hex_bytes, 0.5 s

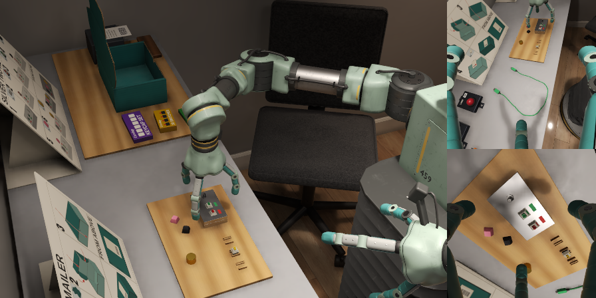R -37 960 1013, 0 100 0, 68 0 -73, 124, tips 0 -70 147, 61 35 147, -61 35 147. L 225 696 613, -60 56 57, 55 -23 80, 142, tips 0 82 147, 71 -41 147, -71 -41 147. Base. Camera 1040, 0 63 78, 100 0 0

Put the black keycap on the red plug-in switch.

70482080B7FB80D98E5B580087B8027337868018BC790801800800800800800800000800800800800800800800800800800800800
